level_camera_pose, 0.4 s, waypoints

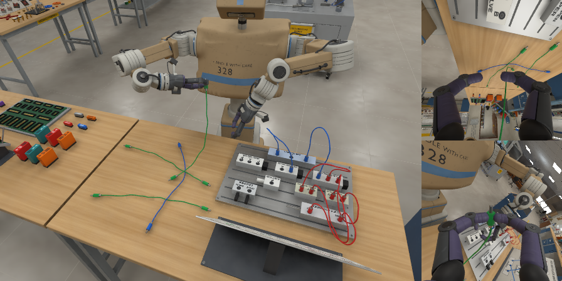R -33 497 844, 93 25 27, 37 -63 -68, 6, tips 0 -13 130, 0 10 130. L 60 689 796, -48 88 6, -11 1 -99, 30, tips 0 23 130, 0 -23 130. Base. Camera 871, -3 68 73, 100 4 0
R492624461593525527537437432006t500500500i500500500 L515672449452588506489501401030t500500500i500500500 B500500500

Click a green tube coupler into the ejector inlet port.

R493608460595520525532437429000t500516489i500478485 L512674449454589506486500401030t500501500
